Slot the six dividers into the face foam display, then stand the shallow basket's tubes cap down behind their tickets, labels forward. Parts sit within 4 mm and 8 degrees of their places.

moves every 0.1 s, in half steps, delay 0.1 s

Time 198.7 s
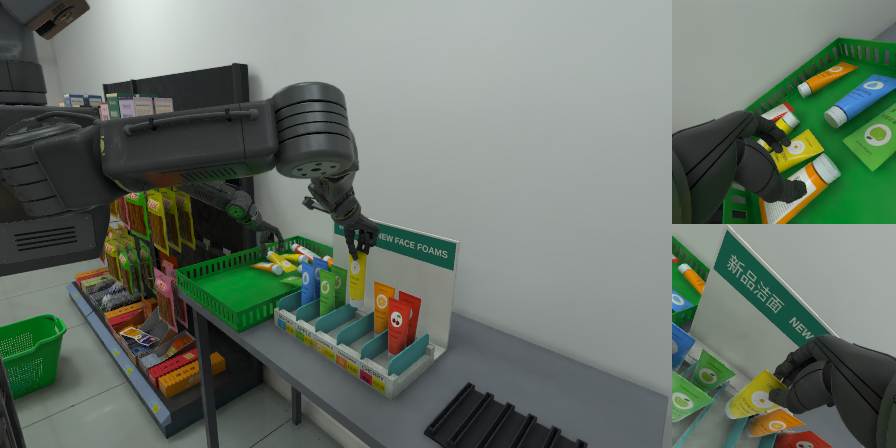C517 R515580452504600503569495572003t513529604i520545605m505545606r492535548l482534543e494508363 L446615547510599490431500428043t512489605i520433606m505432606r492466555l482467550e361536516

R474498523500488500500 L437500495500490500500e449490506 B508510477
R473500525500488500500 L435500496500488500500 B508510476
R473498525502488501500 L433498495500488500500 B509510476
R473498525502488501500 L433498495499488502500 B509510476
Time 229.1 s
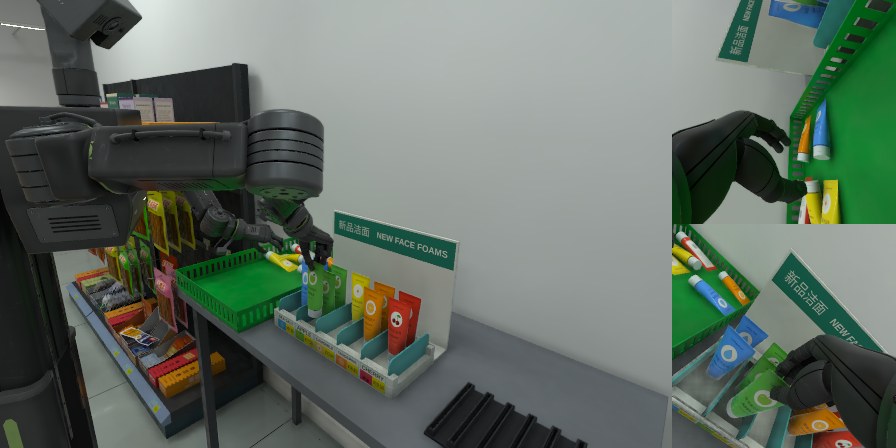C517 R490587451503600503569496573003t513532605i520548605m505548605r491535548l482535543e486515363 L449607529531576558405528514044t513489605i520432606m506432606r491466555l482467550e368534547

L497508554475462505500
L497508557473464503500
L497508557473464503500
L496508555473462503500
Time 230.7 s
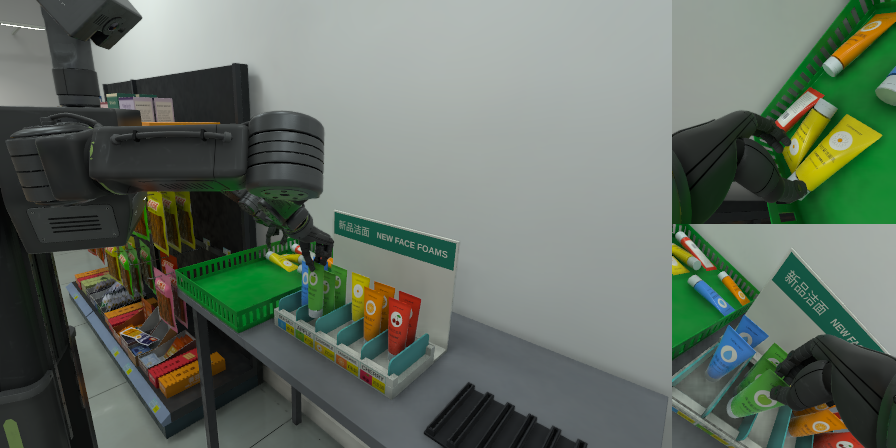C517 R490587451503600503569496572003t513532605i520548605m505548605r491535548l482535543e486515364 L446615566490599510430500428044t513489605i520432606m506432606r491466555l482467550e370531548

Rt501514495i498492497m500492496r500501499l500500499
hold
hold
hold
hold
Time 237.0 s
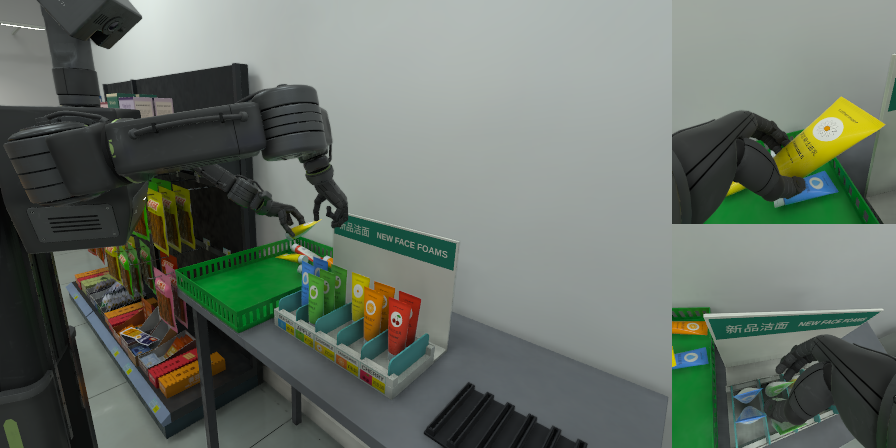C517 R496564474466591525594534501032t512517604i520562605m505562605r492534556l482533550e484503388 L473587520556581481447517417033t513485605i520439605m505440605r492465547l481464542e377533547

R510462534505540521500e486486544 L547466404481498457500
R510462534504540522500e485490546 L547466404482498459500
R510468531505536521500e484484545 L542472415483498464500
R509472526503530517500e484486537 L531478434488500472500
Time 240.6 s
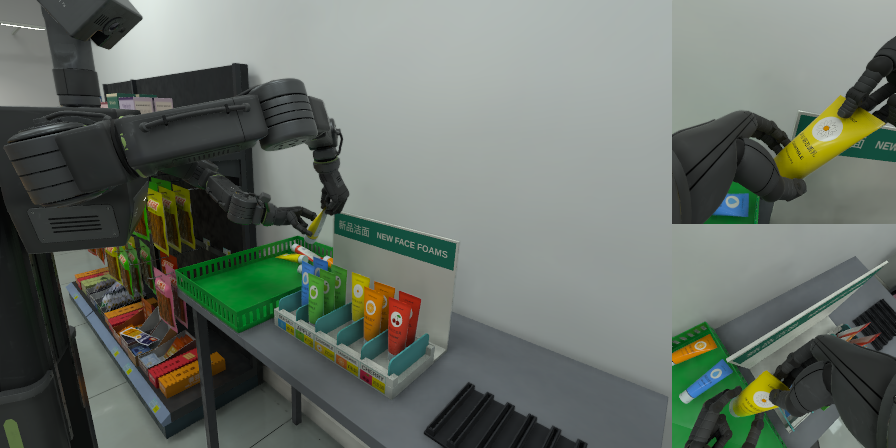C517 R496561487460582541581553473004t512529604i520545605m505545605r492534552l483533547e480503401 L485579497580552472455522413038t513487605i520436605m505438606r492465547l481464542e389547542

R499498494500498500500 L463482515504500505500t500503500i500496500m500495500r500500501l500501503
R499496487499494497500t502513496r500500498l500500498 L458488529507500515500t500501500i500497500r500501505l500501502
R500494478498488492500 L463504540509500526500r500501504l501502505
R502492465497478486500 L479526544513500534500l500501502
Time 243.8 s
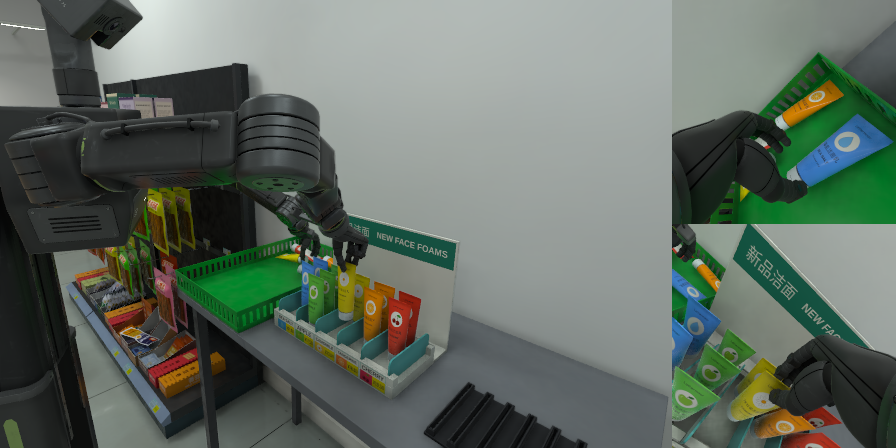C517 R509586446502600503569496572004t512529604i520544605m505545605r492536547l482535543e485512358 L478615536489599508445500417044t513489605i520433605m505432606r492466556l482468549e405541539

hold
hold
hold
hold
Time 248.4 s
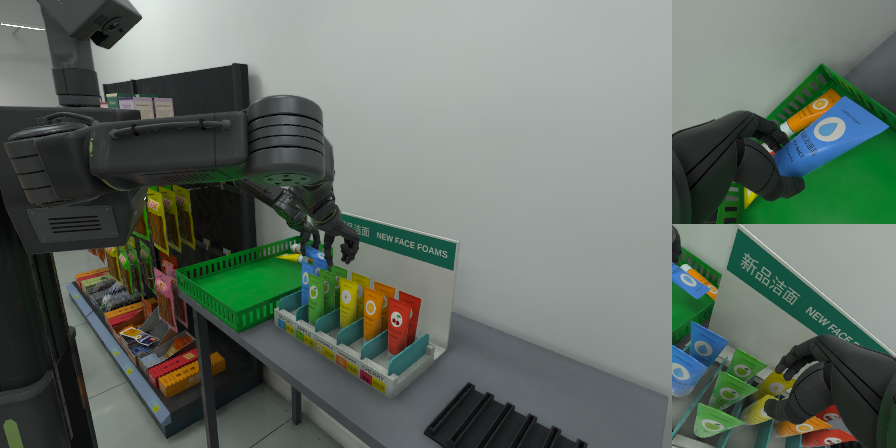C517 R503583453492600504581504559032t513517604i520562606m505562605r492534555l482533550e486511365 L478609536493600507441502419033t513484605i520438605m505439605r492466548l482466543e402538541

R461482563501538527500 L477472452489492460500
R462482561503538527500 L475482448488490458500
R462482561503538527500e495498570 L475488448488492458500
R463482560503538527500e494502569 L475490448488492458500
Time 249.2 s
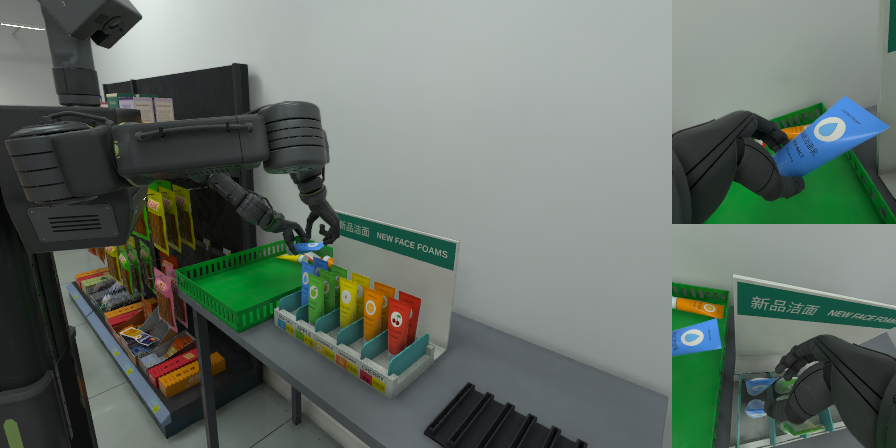C517 R489577476465592516593532518032t513517604i520562606m505562605r492534555l482533550e485511389 L472602519541591496454517413033t513484605i520438605m505439605r491465548l482465543e388541544

R461484560503538527500 L476490447488492458500e487526494
R464484555502536526500 L476492447488492458500e490532490
R470486547502530521500 L477492445486492456500e488542486
R477490533501522516500 L478492444486492456500e471568475
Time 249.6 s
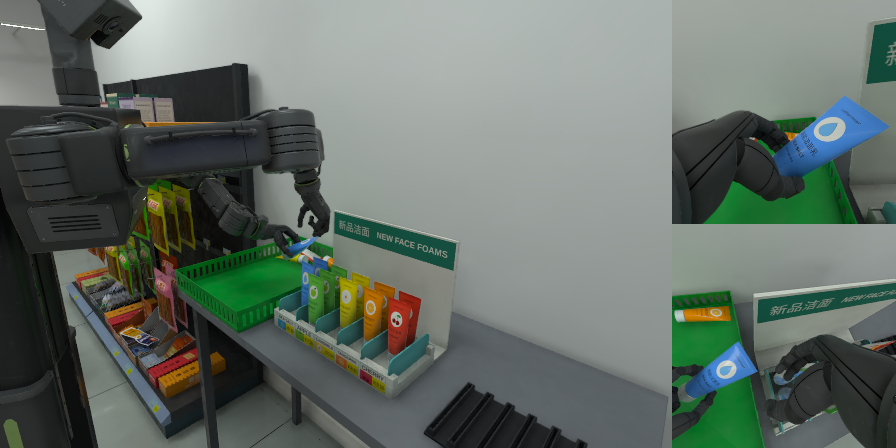C517 R482574487456586526588547498032t513517604i520562606m505562605r492534555l482533550e482513399 L469600511563577492464521409033t513484605i520438605m505439605r491465548l482465543e384545543

R487494515502512508500 L477492445488492458500e449590462
R493496503 L477494452489492460500e442592454
L479494461491492467500e449576457
L486496471493494475500e467552467
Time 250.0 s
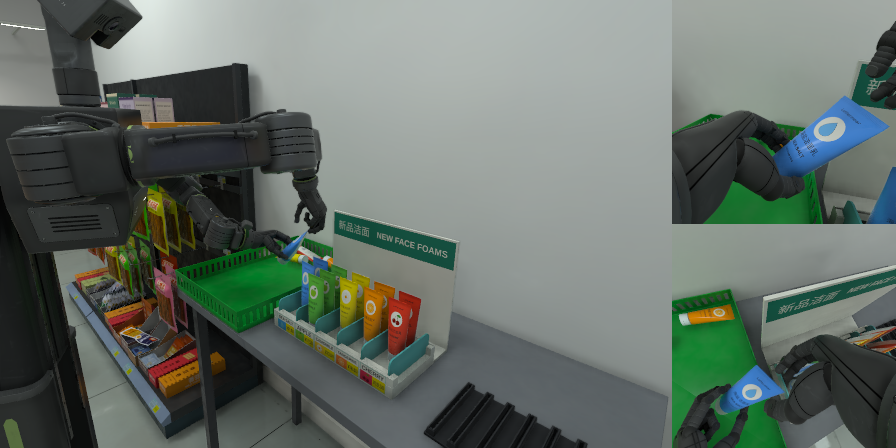C517 R480573490453583530585551491032t513517604i520562606m505562605r492534555l482533550e481514403 L466599502580559491473521406033t513484605i520438605m505439605r491465548l482465543e377558538

Le482530480
hold
hold
L497498498501500498500
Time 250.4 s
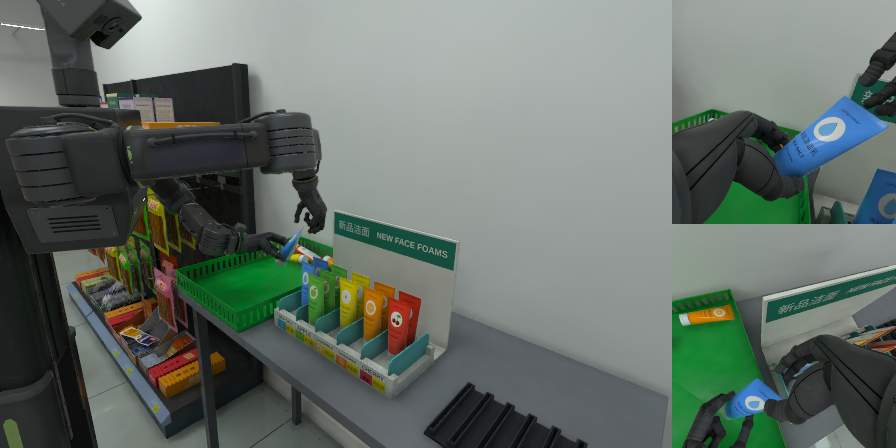C517 R480573490453583530585551491032t513517604i520562606m505562605r492534555l482533550e481514403 L465598499585552491477521405033t513484605i520438605m505439605r491465548l482465543e373565534

hold
L498498496
hold
hold
hold
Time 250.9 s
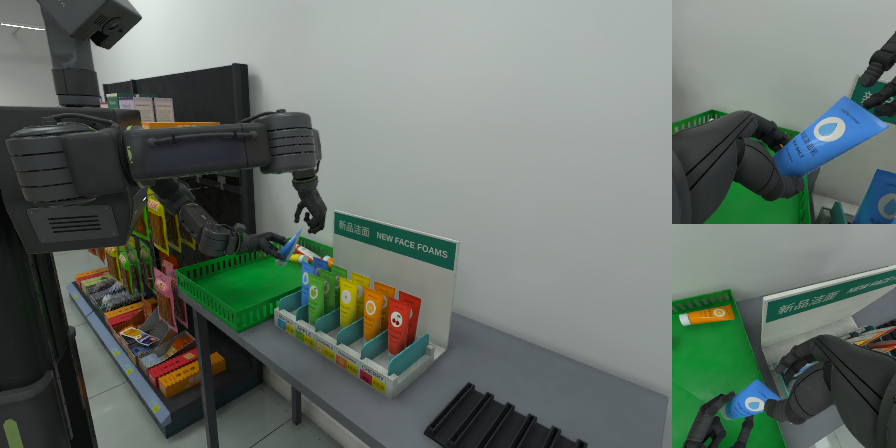C517 R480573490453583530586551492032t513517604i520562606m505562605r492534555l482533550e481514403 L465598499585552491477522405033t513484605i520438605m505439605r491465548l482465543e373565534

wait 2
R491512496504502501500t500505500i500493500m500495500
R482526497509506501500
R477536501509506501500i499493499m500495500
R478534504t500504500i499493499m500494500e498518506
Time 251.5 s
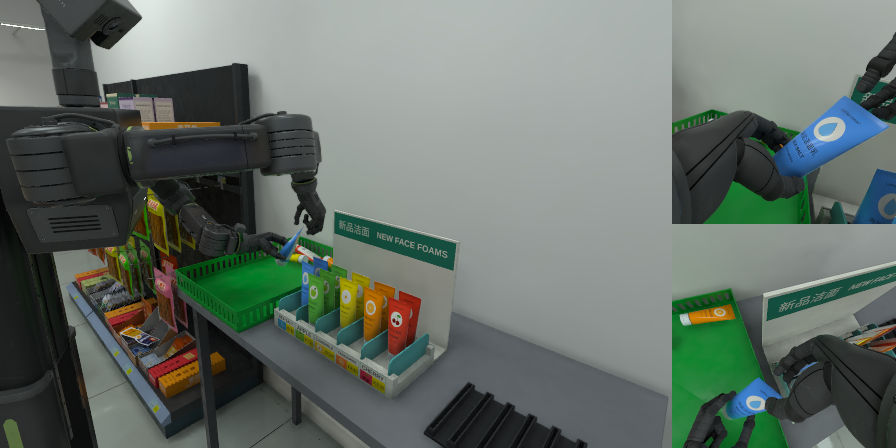C517 R479575490453582532585552491025t513520604i520557606m505558605r492534555l482533550e481515402 L465598499585552491477522405033t513484605i520438605m505439605r491465548l482465543e373565534

R484524506t500504500i500494500m500495500e496510509
Rm500494500e497506508
R496502499t500504500i500495500m500494500 L499498497
Rt500504500i500494500m500494500
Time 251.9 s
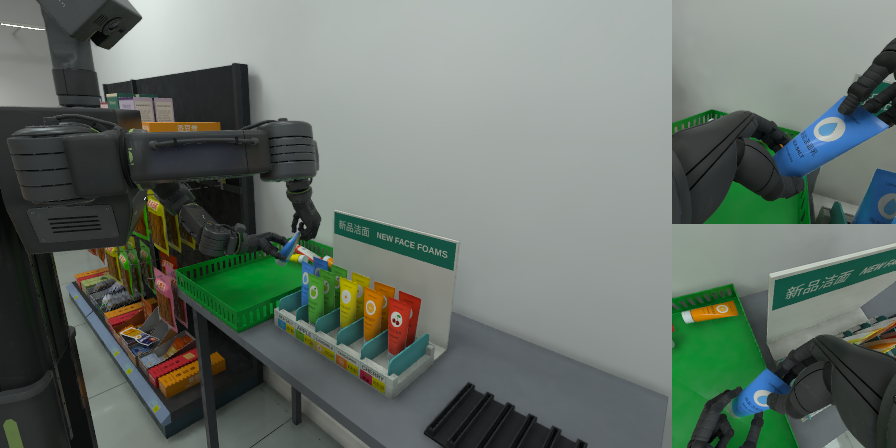C517 R476580492454581535585552491014t513525604i520550606m505552606r492534555l482533550e481517403 L465598499585552491477522405033t513484605i520438605m505439605r491465548l482465543e373566534

Rt500504500i500494500m500494500
Rt500504500m500494500
Rt500504499i499497499m500498499
Rt501510497i498496498m500497498r500500499l500500499 Lt503478494m499511497r500499499l500499499
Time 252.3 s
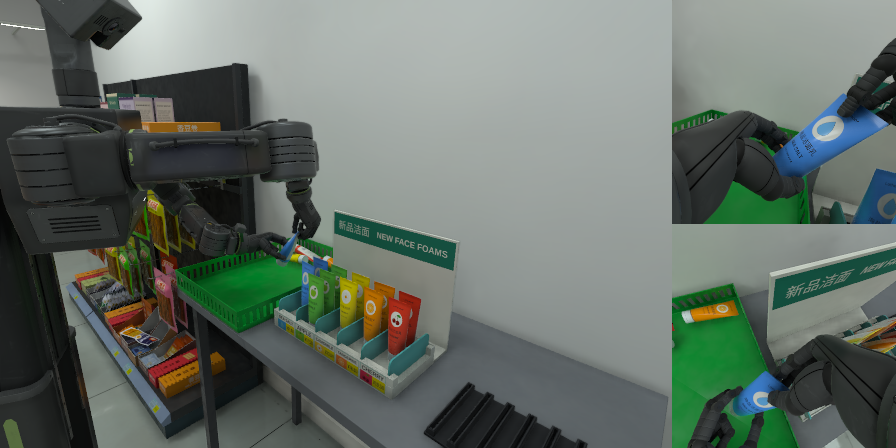C517 R476580491454581535585552491006t513527605i521545606m505545606r492534555l482533550e481518403 L465598499585552491477522405033t512484605i520438605m505439605r491465548l482465543e373566534

Rt501515495i498494497m499495496r500500497l501500498
Rt501515495i498493497
Rt501515495i498491497m499493497l501500498 Lt502489498i499506499m500505498
Rm500493497r500500498l500500498 L497498498t500500501i500501500m501500500r500501500l500501501
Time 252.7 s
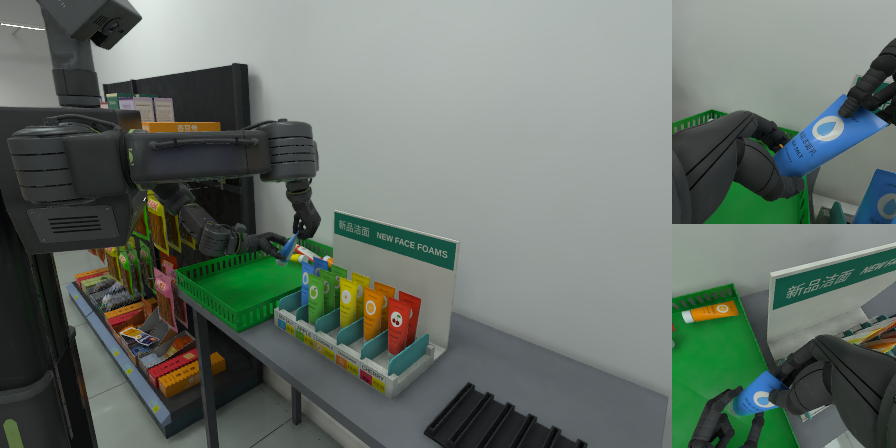C517 R476580492454582535585552491004t513529604i520545606m505545605r492534553l483533548e481518403 L465598499585552491477522405033t513484604i520438605m505439606r491464547l482464542e373566534

Rr500500498 Lt500501500i500499500m500499500e492504494
Rr500500498l500500498 Lt500501500i500498500m500498500
L488492499t500501500i500497500m500498500e480506494
Rt502515495r500500498l500501498 L474484499t500502500i500497500m500497500e468500497
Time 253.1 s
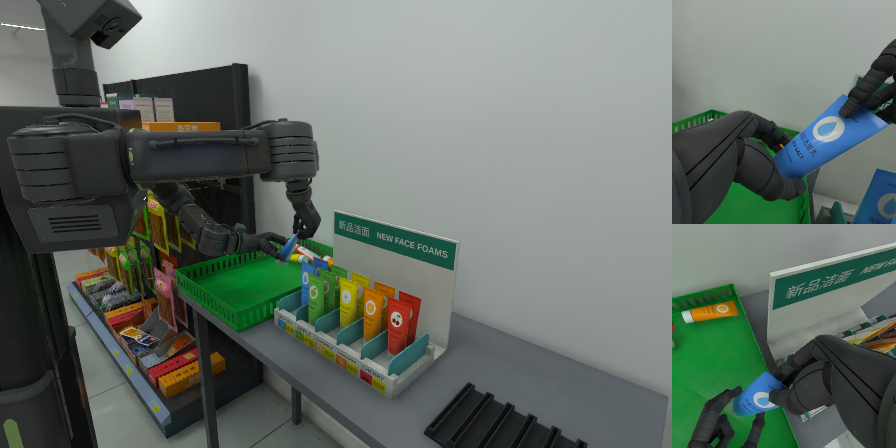C517 R476580492454582535585552491004t512529604i520545606m505545605r492533551l482533546e481517403 L465598499585552491477522405037t512487605i520437605m505438606r491465547l481465543e372566533

R499498494501498498500 L463478515501502506500t500503500i500496500m500495500r500500503l501501502e451484507
R497496491501494496500 L457480541504506512500t500502500r500501503l501502503e441458522
R495496482501488491500r499501499l500501499 L468492568507510522500t500501500i500499500r500501506l501501504e442434535
R495492475499480487500 L486508590510514531500t500499500e461420541
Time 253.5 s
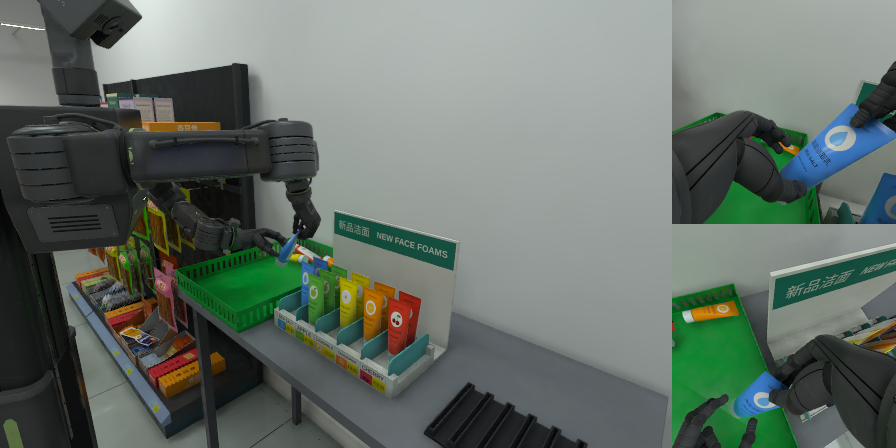C517 R476580491454582534585551492004t512529604i520545606m505545605r492533549l482534544e481517403 L460595502583554490475521405044t512489605i520433605m505433606r492466550l482467545e364563534

R494492467498474482500 L506522604513518538500l500500502
R491490460496468478500 L514528610513518541500m500501500r500500502
R492488455495464475500r500501499 L517528612511518540500l500500501
R489488453497464473500e507468469 L516528611511518540500l500500501
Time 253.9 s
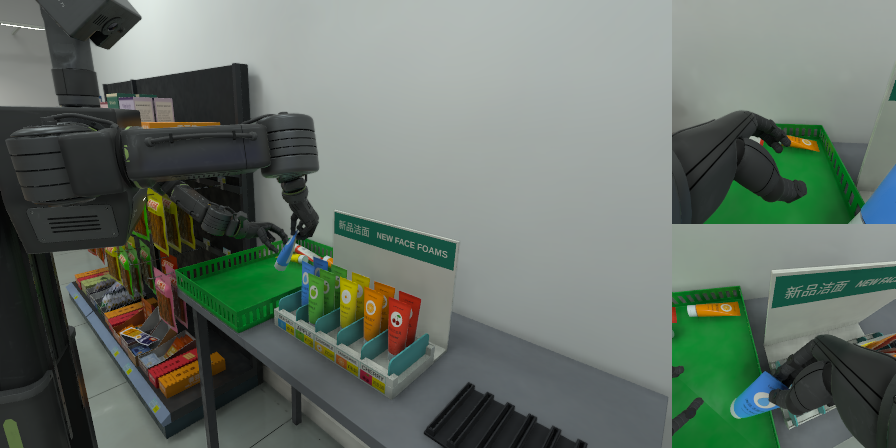C517 R475579486458586527590543504004t512529604i520545606m505545605r491534548l482535543e482514399 L459599519569571487462521410044t512489605i520433605m505432606r492467554l482467548e359550541

R489488453497464473500e507468466 L514528612511518540500r500500501l500500501
R488488455498464474500e504468469 L516528611511518540500l500500501
R489488453495464475500 L517528612513518541500
R490488454495464475500 L518530610513518541500
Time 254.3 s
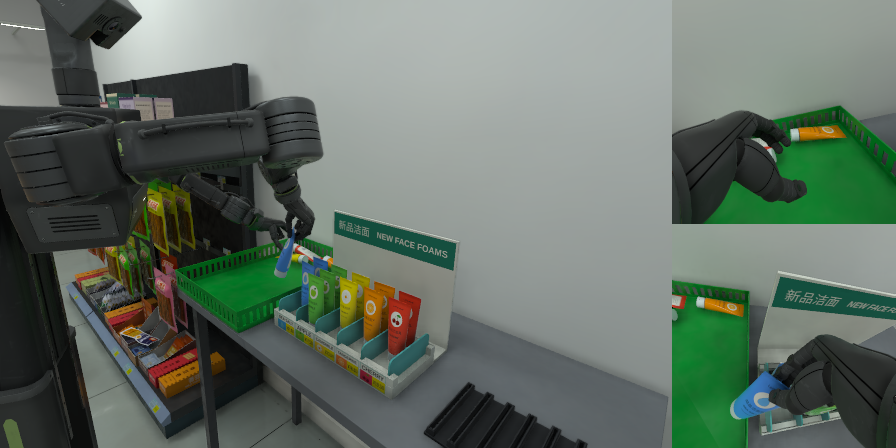C517 R474578478468593518593528524004t512529604i520545606m505545605r491535547l482535543e483509393 L461605539549586485447515416043t512489605i520433605m505433606r492467555l482467549e361542544

R489488453495464475500 L518530610513518541500
R489490453498464474500 L517532609513518541500
R489490453498462474500 L514528595511516537500
R489490453497464473500 L512522574508512530500
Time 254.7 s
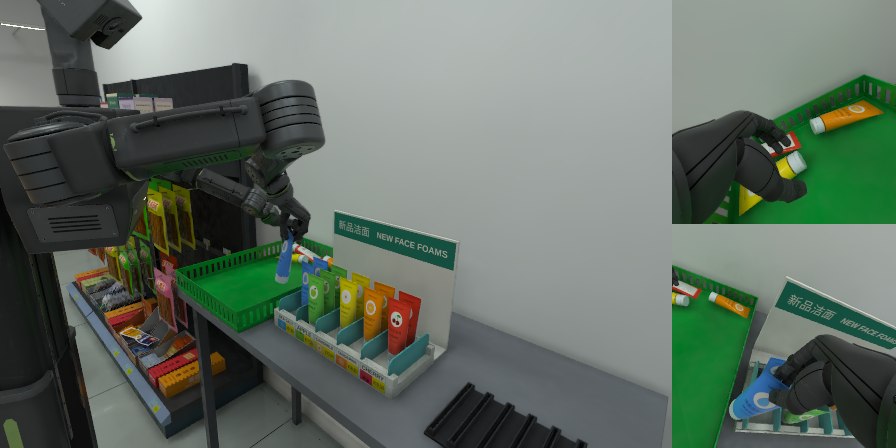C517 R473576470480597510589514543004t512529604i520545606m505545605r491535547l482535543e484504387 L464612559525596488436507423043t512489605i520433605m505433606r492467555l482467549e367542545

R490492454495464475500 L509512547506508519500
R491498457495464475500 L503506524
R497512466496468478500e502490477 L498502506502502504500
R505530479496472481500
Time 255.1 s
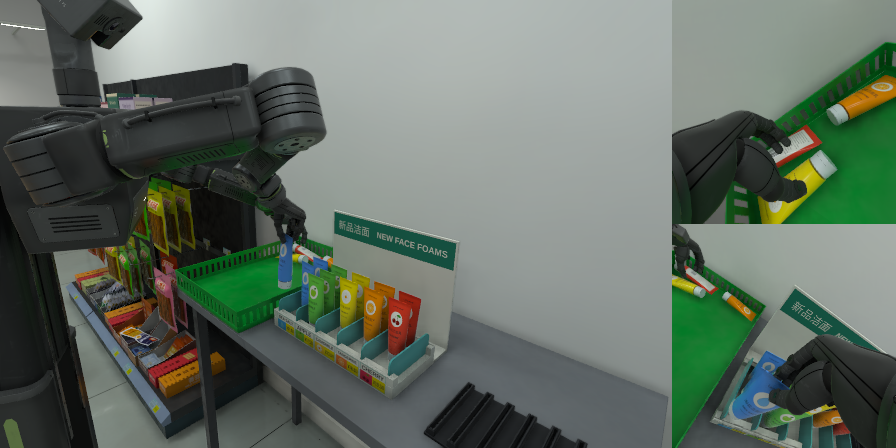C517 R472575463493600505578502562004t512529604i520545606m505545605r491535547l482535543e484502381 L465615569511599490431500428043t512489605i520433605m505433606r492467555l482467549e374543545

R513546495497480486500
R520556509
R521552515
R515540513501498498500
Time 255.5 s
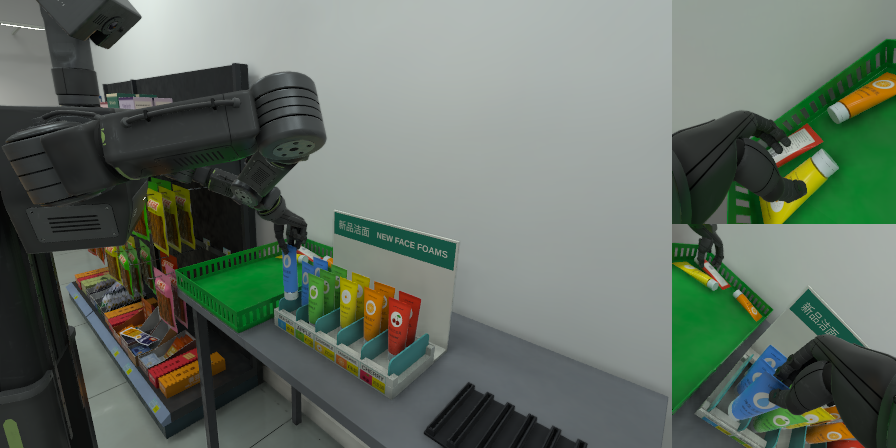C517 R474582461502600503569496572004t512529604i520545606m505545605r491535547l482535543e485505381 L465615570510599490431500428043t512489605i520433605m505433606r492467555l482467549e375544545

R509524508
hold
hold
hold
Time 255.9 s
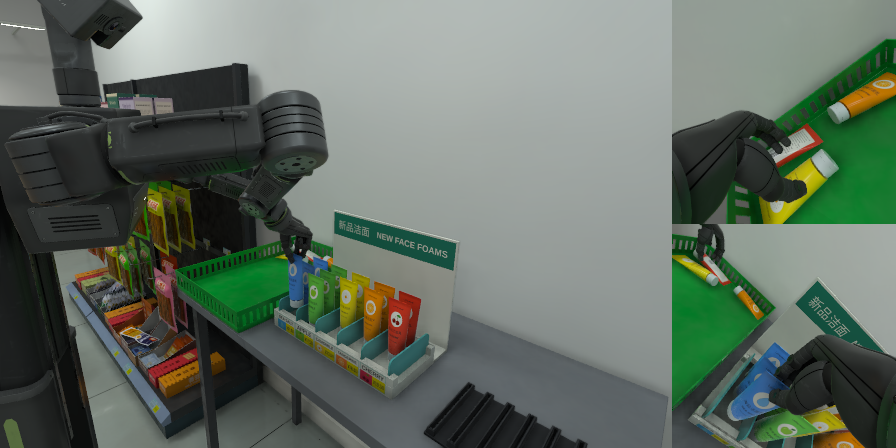C517 R477587464503600503569495573004t512529604i520545606m505545605r491535547l482535543e486509383 L465615570510599490431500428043t512489605i520433605m505433606r492467555l482467549e375544545

hold
hold
hold
L498496499
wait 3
R498502499 L499510497502498501500
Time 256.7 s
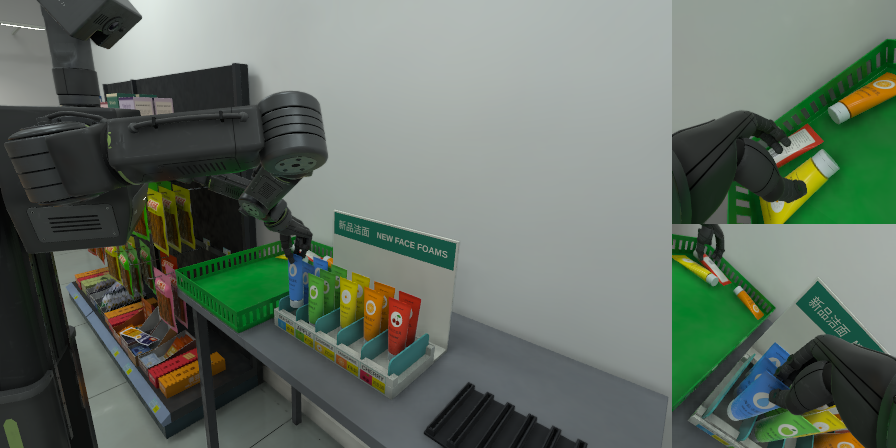C517 R477587464503600504569495573004t512529604i520545606m505545605r491535547l482535543e486509383 L465615570510599490431500428043t512489605i520433605m505433606r492467555l482467549e374543545

R500508500500502500500 L501524498502496501500
R499518502 L501540498499494502500
R501524503e500516514 L501548498499494502500
R500530500e500516514 L498548499
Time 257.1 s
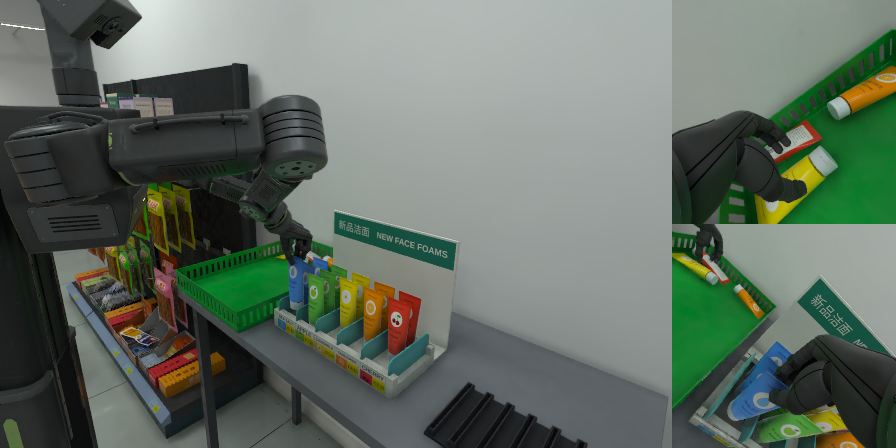C517 R477589464503600503569495572004t512529604i520545606m505545605r491535547l482535543e486510383 L465620570510599490433499426043t512489605i520433605m505433606r492467555l482467549e376546544

R498532499e500520510 L499546497
R498528496 L499540497e518520491
R499524497 L498532496
R499516497 L498518496
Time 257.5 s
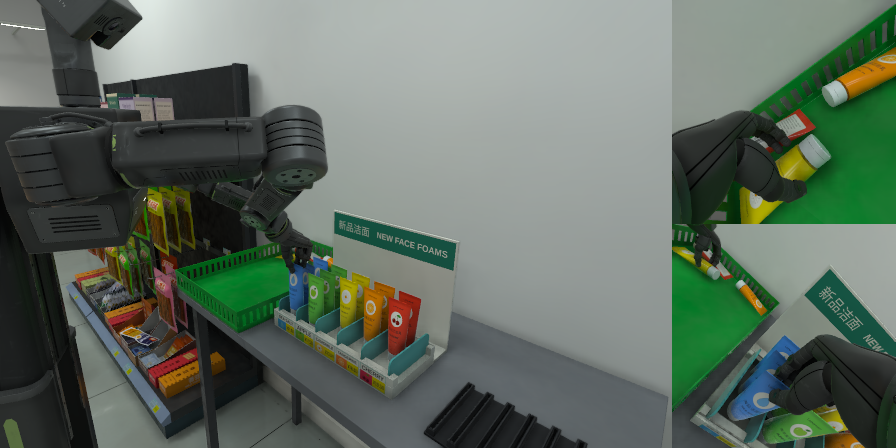C517 R477595464503600503569495572004t512529604i520545606m505545605r491535547l482535543e486514385 L465629570509599490434499425043t512489605i520433605m505433606r492467555l482467549e379550542

R499510497 L498508496
hold
L498498499
hold
hold
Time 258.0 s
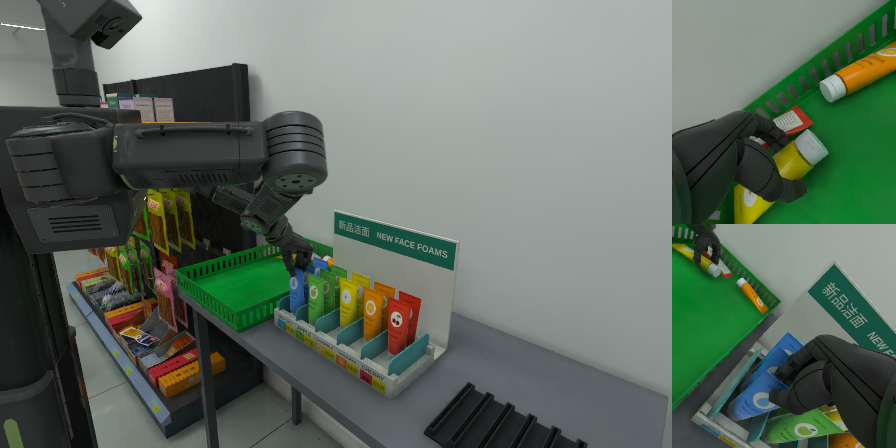C517 R477597464503600504569495572004t512529604i520545606m505545605r491535547l482535543e486516385 L465630570509599490433499425043t512489605i520433605m505433606r492467555l482467549e380551542

R498500496t502512496i499494498m500496498r500501499 Lt500497500i500503500m500504500
Rt501504499i500498499m500498499r500501500 L499500497t500495500i500505500m500506500
Rt500499500i500501500m500501500r500499500 Li500505500m500506500
R496500495t500499500m500501500r500499500 Lt500498500i500505500
Rt500498500i499502500m500502500 Lt500500499i500506500m500501500
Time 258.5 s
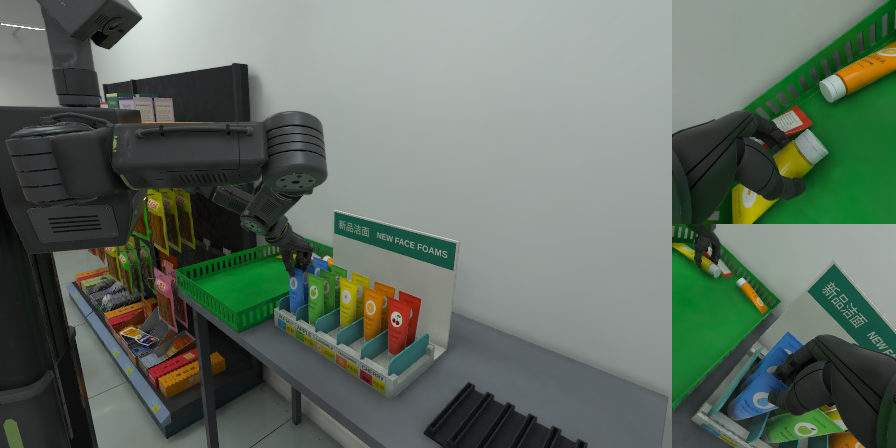C517 R477597464503600504569495572006t513527605i520546606m506546606r492535547l482535543e486516385 L465630570509599490434499425036t513486605i520437606m505437606r492467555l482467549e380551542

R496500495t500498500i500502500m500502500 Lt500495499i500502500m500504499
Rt500496500i499504500m500504500 Lt501485498i499504499m500507498r500499498l501500499
R497498498t500497500r500500501 Lt502477495i499507498m500510496r500500497l501500498
Rt500501500i500505500m500504500r500500503l500499503 Lt502477494i499510497m500511496
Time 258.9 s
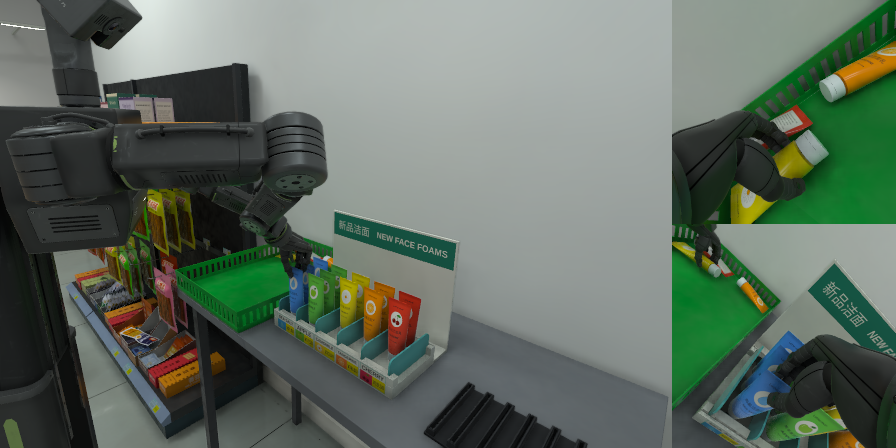C517 R477597464503600503569495572013t512524605i519549606m506549606r492535547l482535543e486516385 L465630570509599490433499425034t513485605i520439606m505438606r492466554l482467549e380551542

Rr500499503 Lt502477494i499511497m500512496r500500498l501500498
Ri501502500r500499505l501498503 Lm500513496r500500498l500500498
Ri501500500l500499504 Lr500500498
R498490496t500496500i500504499m500505500r500500503 L499488497r500500498l500500498
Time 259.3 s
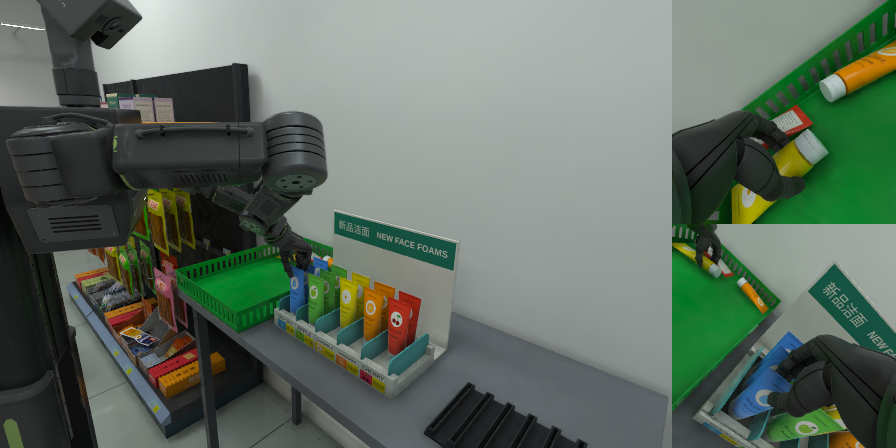C517 R476597464503600503569495572014t513526605i520553606m506553606r492533552l482533547e486516385 L465630570509599490434499425033t513485604i520439605m506438605r492466552l482467546e380551542

R496476492t500491500i500509499m500509500r500500503 L499470497
R493454495499502502500r500500502l501500501 L499444497r500500498l500499498
R492430502499506504500e494450501 L499416494
R494424520498514510500e492442511 L498398492503502499500
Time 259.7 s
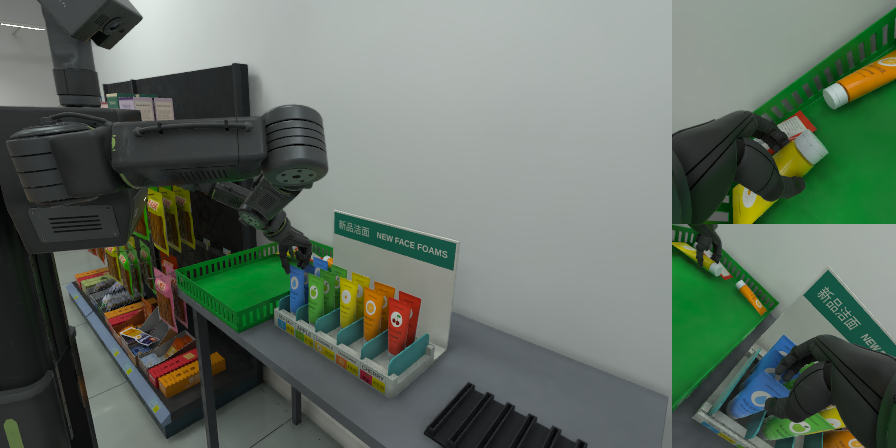C517 R476592464502600503570496571030t512518605i520561605m506561606r492533555l482533550e486514384 L465625570509599490434499425033t513485605i520439605m506438605r492467549l482466544e379549543

R499430540496524517500 L499390484506506499500r500499499l500499499
R502444560494530523500 L499406473514516497500
R505452569495534525500 L499434460522526496500
R506456572495536528500 L499464448528532495500
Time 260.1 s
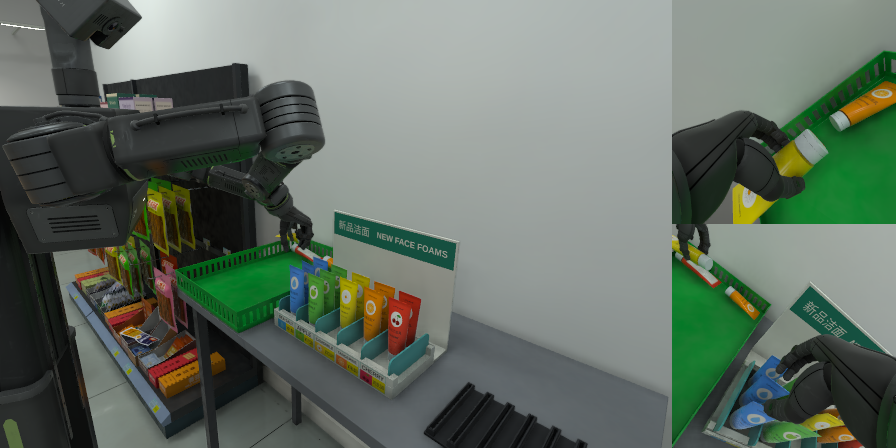C517 R476581471492600501579506561032t512517605i520562605m506561606r492533555l482533550e484505389 L465607568510599495430504429033t513485605i520439605m506438605r492466548l482465543e373541546

R504456571495536528500 L498482443531534494500r500499499
R503456570495536528500 L497488442531536494500
R503456570493536527500e473502571 L497492442531536494500
R503460566496534524500e473510567 L496492443531536494500
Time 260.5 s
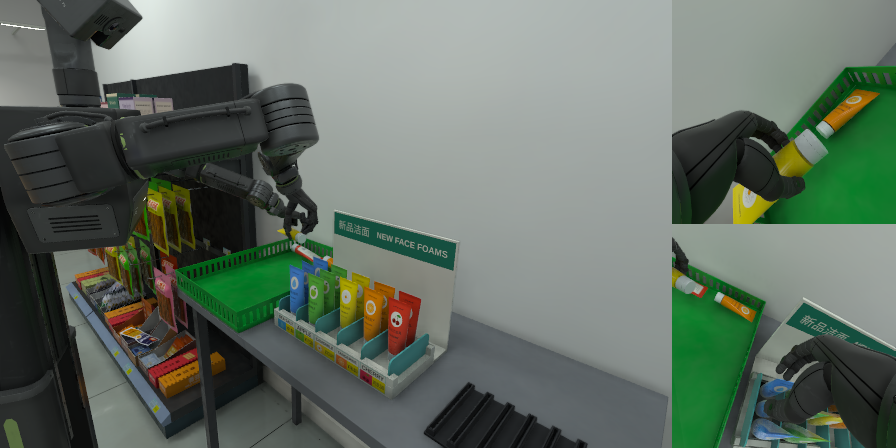C517 R476573484476597500588522542032t512517605i520562605m506561606r492533555l482533550e481505400 L465604559514598511417518447033t513485605i520439605m506438605r492465548l482465543e369539546

R500466556496528519500e477524557 L496494443531536494500r499499499
R501476537497520515500e484528540 L496494443531536494500
R500488517 L497492442531538494500
L497492442531536494500
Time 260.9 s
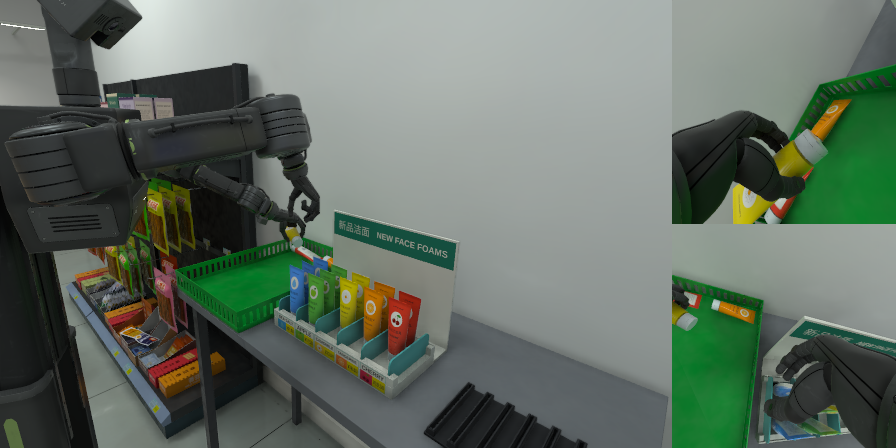C517 R476568494464593502590534527032t512517605i520562605m506561606r492533555l482533550e477508410 L465603550521594526409528470033t513485605i520439605m506438605r491464547l482465543e366539546

L497492442531536494500
R497498498 L496494443531536494500
L496494446531536494500
L495494448531536494500
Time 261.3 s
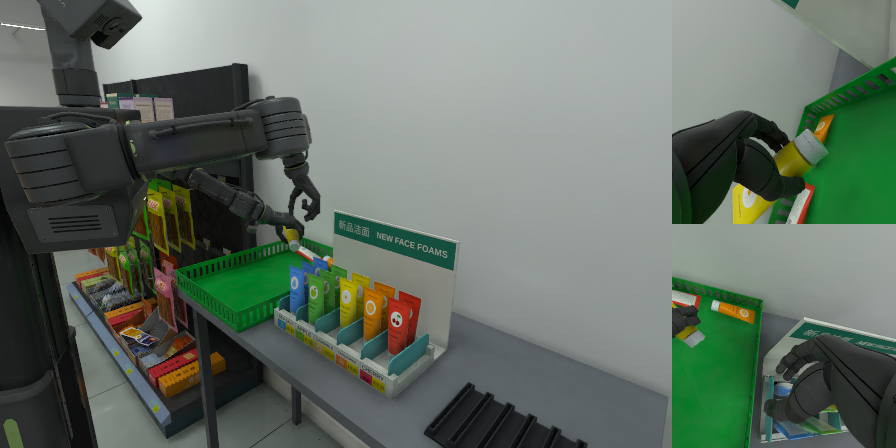C517 R476568494464593502590534526032t512517605i520562605m506561606r492533555l482533550e476508411 L465602541530588537406534497033t513485605i520439605m506438605r491464547l482465543e365540546

L496494446531536494500
L496494446531536494500
L496492446531536494500
L496492446531536494500
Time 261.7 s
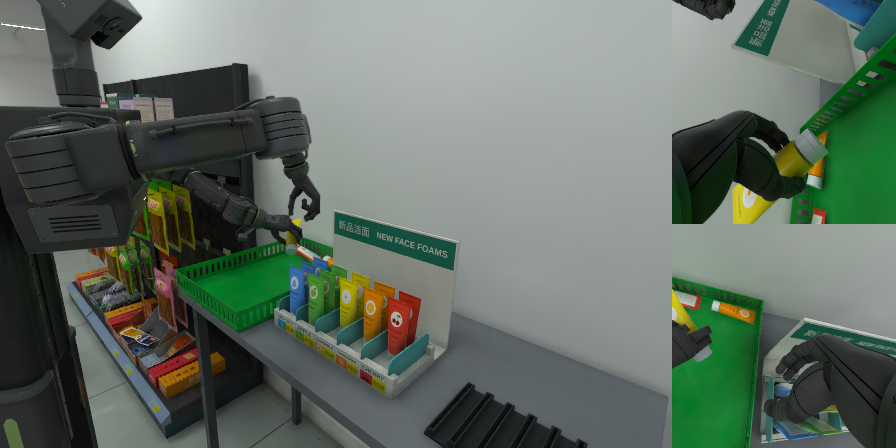C517 R476568494464593502590534526032t512517605i520562605m506561606r492533555l482533550e476508411 L465601532542579545409535523033t513485605i520439605m506438605r491464547l482465543e363541545

L494494445531538494500
L496494446532536493500
L496494446532536493500e504500501
L495494448531536494500e504500501
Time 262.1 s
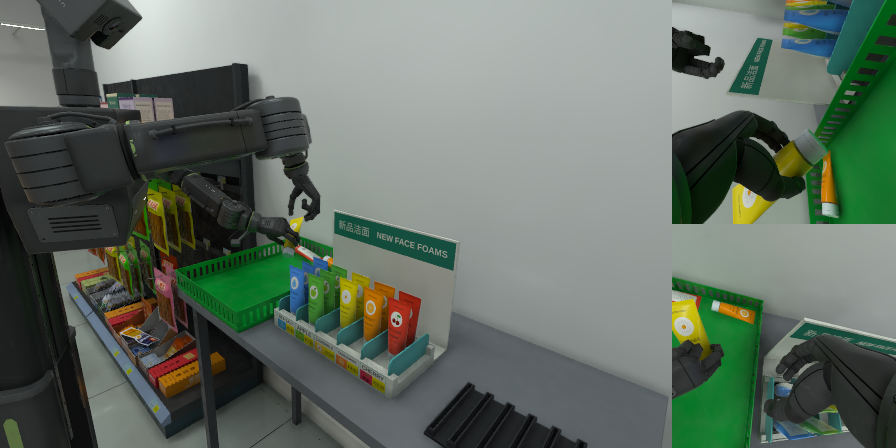C517 R476568494464593502590534526032t512517605i520562605m506561606r492533555l482533550e476508411 L465599523555568548418531549033t513485605i520439605m506438605r491464547l482465543e363542545

L495494448532536496500
L495496448531536494500
L495494448531536494500
L495494448531536494500
